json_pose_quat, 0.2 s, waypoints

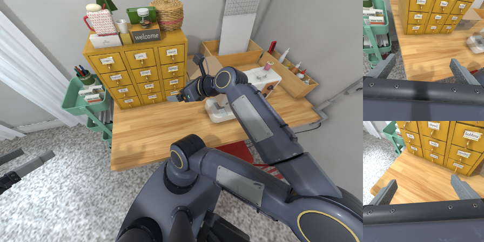R 202 -377 360, 79 -10 -61, -17 -98 -6, 109. L 411 64 385, 26 -81 -52, -90 -41 18, 110. Camera 5 -59 714, 28 -46 -84, -86 -51 0
{"right": {"position": [0.202, -0.377, 0.360], "rotation": [0.012, 0.892, -0.090, 0.443], "gripper": 0.109}, "left": {"position": [0.411, 0.064, 0.385], "rotation": [0.327, 0.756, -0.436, 0.363], "gripper": 0.110}}

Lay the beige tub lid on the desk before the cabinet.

{"right": {"position": [0.220, -0.411, 0.334], "rotation": [0.007, 0.946, -0.043, 0.320], "gripper": 0.099}, "left": {"position": [0.412, 0.063, 0.385]}}
